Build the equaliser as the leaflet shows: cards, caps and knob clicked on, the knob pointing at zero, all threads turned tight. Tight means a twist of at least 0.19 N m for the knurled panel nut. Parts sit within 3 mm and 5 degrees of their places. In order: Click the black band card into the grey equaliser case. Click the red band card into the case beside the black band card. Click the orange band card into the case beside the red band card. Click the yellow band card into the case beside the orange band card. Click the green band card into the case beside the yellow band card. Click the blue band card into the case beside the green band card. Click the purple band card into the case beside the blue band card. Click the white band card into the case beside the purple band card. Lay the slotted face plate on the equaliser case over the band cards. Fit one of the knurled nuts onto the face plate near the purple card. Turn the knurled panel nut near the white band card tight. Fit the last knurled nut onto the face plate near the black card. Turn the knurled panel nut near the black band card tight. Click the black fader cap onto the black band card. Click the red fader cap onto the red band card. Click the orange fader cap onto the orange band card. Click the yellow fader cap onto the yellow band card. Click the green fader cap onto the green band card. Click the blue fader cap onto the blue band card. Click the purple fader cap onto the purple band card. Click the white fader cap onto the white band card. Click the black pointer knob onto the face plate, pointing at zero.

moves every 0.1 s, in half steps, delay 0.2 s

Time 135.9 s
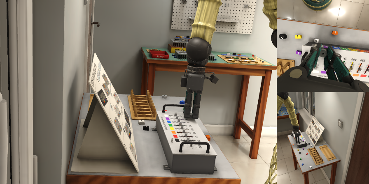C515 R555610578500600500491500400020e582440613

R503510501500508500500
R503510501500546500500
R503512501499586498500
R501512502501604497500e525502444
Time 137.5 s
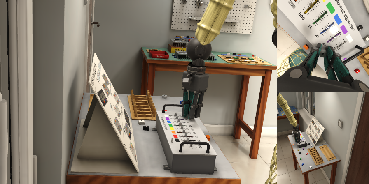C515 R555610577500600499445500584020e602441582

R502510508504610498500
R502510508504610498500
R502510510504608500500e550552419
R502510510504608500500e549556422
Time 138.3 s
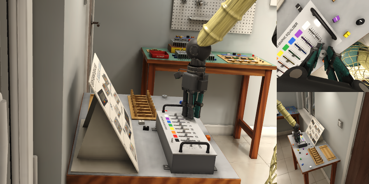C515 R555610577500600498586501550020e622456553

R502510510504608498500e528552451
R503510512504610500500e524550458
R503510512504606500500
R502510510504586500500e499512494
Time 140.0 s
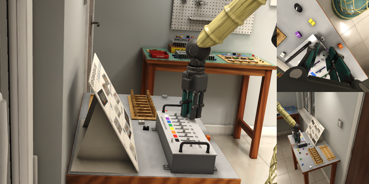C515 R555610578500600499564499423031e628463545

R500498500500414500500e472468535
R500500500500398500500
R501500497500394500500
R500498500499394498500e458458557
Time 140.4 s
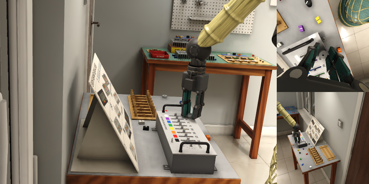C515 R555610578500600500586500449031e625459549

R499498503499394498500
R500500500500394500500
R501500497500394500500
R501498497500392500500
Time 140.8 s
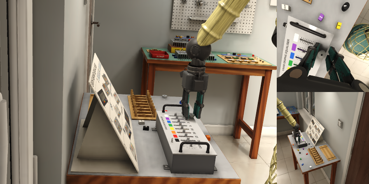C515 R555610578500600500596500527031e616450561

R500498500500394500500
R500498500500394500500
R501500497500394500500
R501500497500394500500
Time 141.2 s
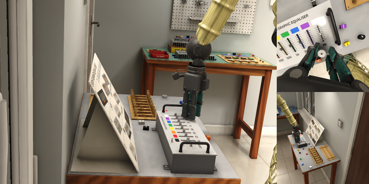C515 R555610578500600500546500589031e605443577

R502500499500396500500e468492550
R500498500500396500500
R502498499500394500500
R499500498500394500500
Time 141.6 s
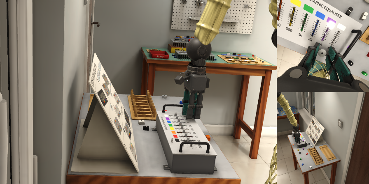C515 R555610578500600500467500594031e597440590

R502500499500394500500
R502500499500394500500
R502500499500396500500
R502500499500394500500e473502541
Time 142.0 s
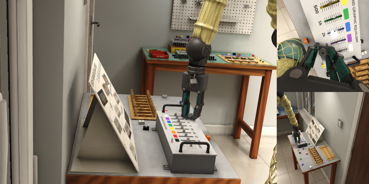C515 R555610578500600500409500541031e590439600

R500500500498394501500
R502498499498396501500
R502498499500396500500
R500500500501394502500
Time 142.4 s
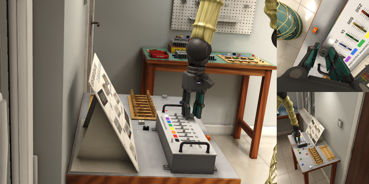C515 R555610578500600500408500461031e584440610

R499500498499398503500
R502498499498418501500
R502498499500442500500e480510534
R502500499500468500500
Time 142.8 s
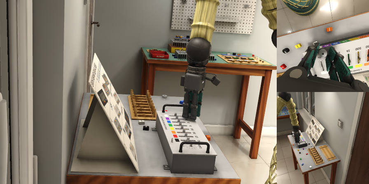C515 R555610578500600500464500407031e577442622

hold
hold
R501498502500500500469
R500500500
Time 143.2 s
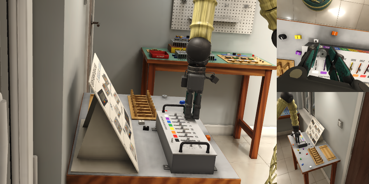C515 R555610578500600500491500400031e574444627

hold
hold
R503500501500508500500
R503500501500546500500
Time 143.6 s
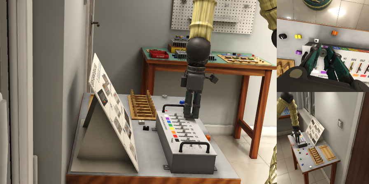C515 R554610578500600500491500400020e573444627

R503500501502586499500
R503500501502604499500
R503500501502608499500
R503500501502608499500
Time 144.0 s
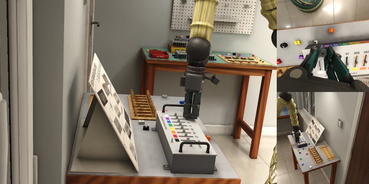C515 R555610578500600500459500409020e577442621

R503500501501608497500
R501500502501608497500
R502500504502608499500
R502500504502608499500
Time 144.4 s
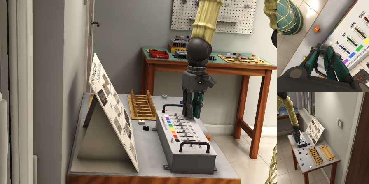C515 R555610578500600499405500467020e584440610

R502500504502608499500
R502500504501608497500
R502500504501606497500
R502500504502608499500
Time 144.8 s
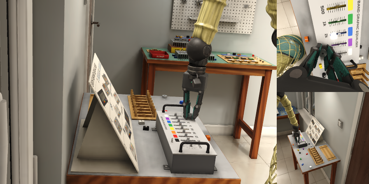C515 R555610578499600499412500547020e591439600

R503500505502608499500e537508438
R503500505502608499500
R503500505502606499500
R501500506502608499500
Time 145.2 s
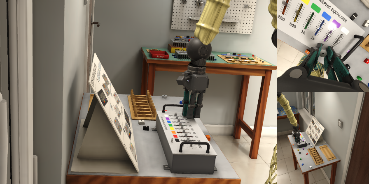C515 R555610578500600499473501596020e597440589

R502500508502608499500
R502500508502608499500
R502500508504608498500
R502500508504608498500
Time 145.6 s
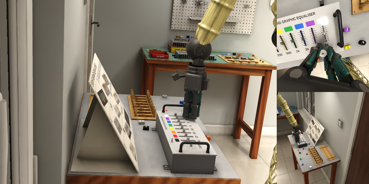C515 R555610577499600499551501586020e605443577

R502500508504608498500
R502500510504608500500e558552417
R502500510504608500500e556554423
R502500510504608500500e549554430
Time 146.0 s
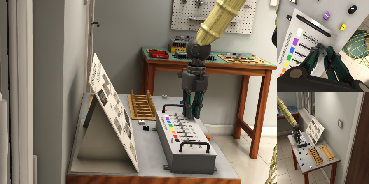C515 R555609577500600498598500522020e616450562

R502500510504604500500
R502500510504586500500e517522474
R502500510503562501500e494494507
R502500510502534499500e492492511
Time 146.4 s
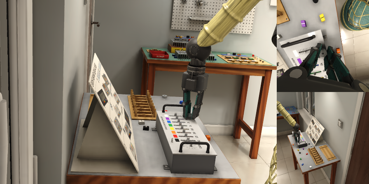C515 R555609577500600499584499445020e625459549

Re497498504
hold
hold
R502500510502500499511
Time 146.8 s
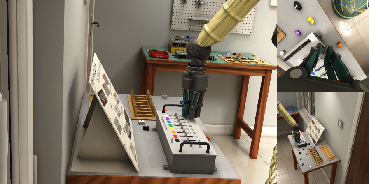C515 R555609577500600499564499423020e624458550

hold
R501500506
hold
R499500498503476501500
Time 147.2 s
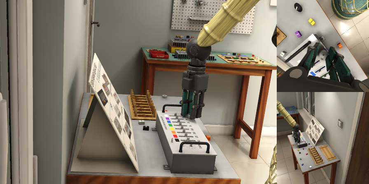C515 R555610578500600499564499423031e624458551

R499500498502432499500
R502498499500402500500
R503500501500394500500
R500498500500394500500e456462562
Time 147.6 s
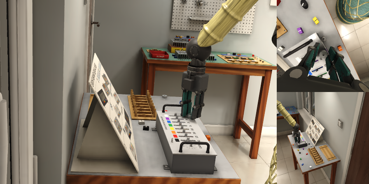C515 R555610578500600500580500440031e622455553

R499498498499394498500
R500500500499394498500
R500500500500394500500
R502498499500392500500
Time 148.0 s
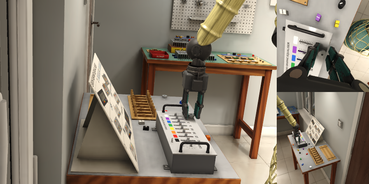C515 R555610578500600500599500517031e612447568

R501498497500394500500
R501498497500394500500
R500500500500396500500
R500500500500396500500
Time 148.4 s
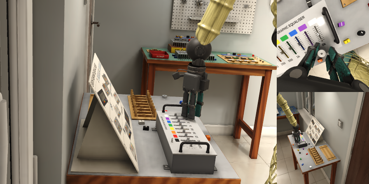C515 R555610578500600500554500584031e602441582

R502500499500394500500
R501498497500394500500
R502498499500396500500
R502500499500396500500
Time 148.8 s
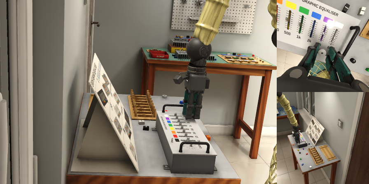C515 R555610578500600500477500597031e594439594

R502500499500394500500
R499498498500394500500
R500498500500396500500
R502500499498394501500
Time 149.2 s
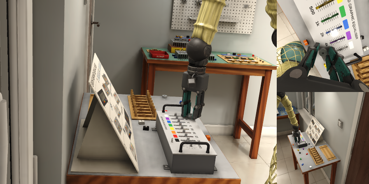C515 R555610578500600500413500550031e588439604

R502500499498394501500
R502500499501396502500
R502498499501394502500
R502498499500396500500
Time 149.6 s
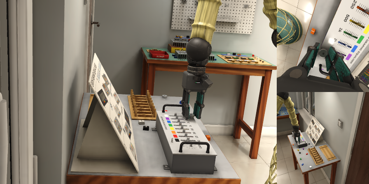C515 R555610578500600500404500471031e580440615

R500500500500394500500e461522567
R500500500498408501500
R502498499498430501500
R502498499500454500500
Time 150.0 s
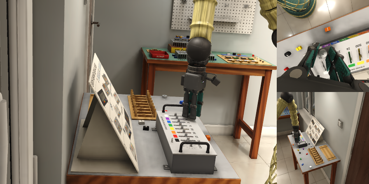C515 R555610578500600500456500410031e572444629

hold
hold
hold
R502498499501500502469
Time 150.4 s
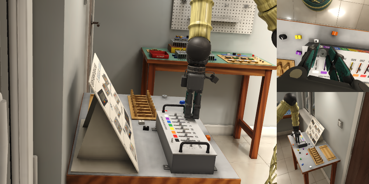C515 R555610578500600500491500400031e568448637

hold
R502500499
hold
hold
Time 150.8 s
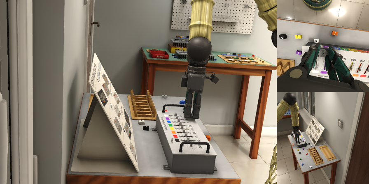C515 R555609578500600501491501400021e569447635

hold
R503500501499524498500
R503500501499568498500
R503500501499598498500
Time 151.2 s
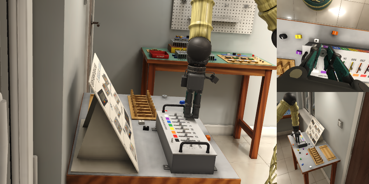C515 R555609578500600500489500401020e569447635

R504500500502606499500
R503500501502608499500
R503500501502608499500
R503500501502608499500
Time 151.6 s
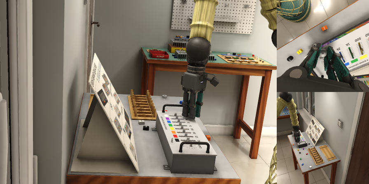C515 R555609578500600499426500432020e576443624

R503500501502608499500
R503500501501608497500
R502500504501610497500
R502502504502608499500
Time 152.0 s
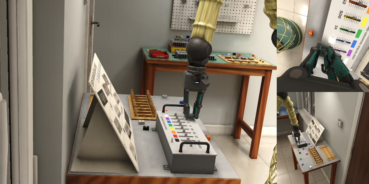C515 R555609578499600499400499507020e584440611

R502502504502608499500
R502502504502608499500
R502502504501610497500
R502502504501608497500
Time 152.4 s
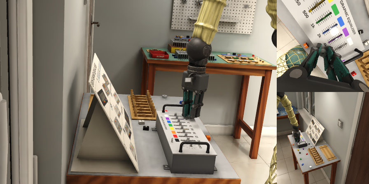C515 R555609578499600499437500577020e590439601

R503500505502606499500
R503500505502608499500
R503502505502608499500
R503502505504608498500
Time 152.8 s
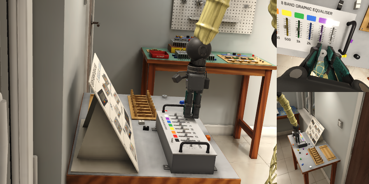C515 R555609578500600499513501599020e596439592

R503502505504610498500
R503502507502608499500
R502502508502608499500
R502502508504608498500
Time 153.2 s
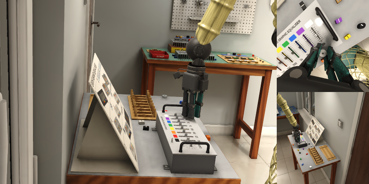C515 R555609577500600499581501558020e604442579

R502502508504608498500
R502502508504608500500
R502502510504608500500
R502502510504596500500
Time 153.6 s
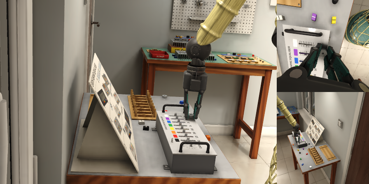C515 R555609577500600498598500481020e614448564

R502502510504574500500
R502502510504548500500
hold
R502502510502506499500
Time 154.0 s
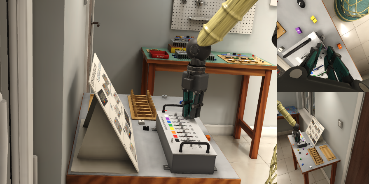C515 R555609577500600499568499427020e623456552

hold
hold
R502502510504500500511
hold
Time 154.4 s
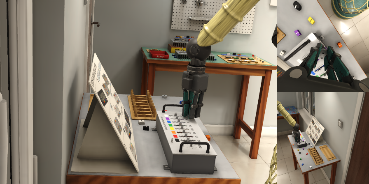C515 R555609577500600499564499423020e624457551

R501500506502500499500
hold
R500498500500476500500
R500498500500432500500e481476529
